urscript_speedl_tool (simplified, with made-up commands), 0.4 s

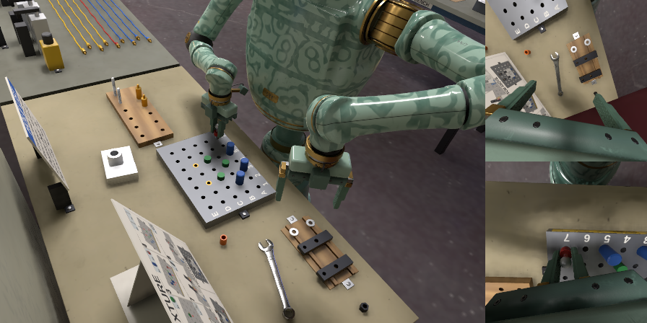R -5 763 922, 0 100 -1, 74 0 -67, 21. L 194 575 500, 1 100 0, 99 -1 -10, 110. Base. Camera 1681, 7 69 72, 99 -10 0

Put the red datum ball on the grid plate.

right: speedl(in_tool([0.001, 0.000, 0.025, 0.00, 0.00, 0.00]), a=5)
right: rq_move(232)
left: speedl(in_tool([0.000, 0.000, 0.000, 0.00, 0.00, 0.00]), a=5)
left: rq_move(0)
set_base([0.000, 0.000, 0.000])
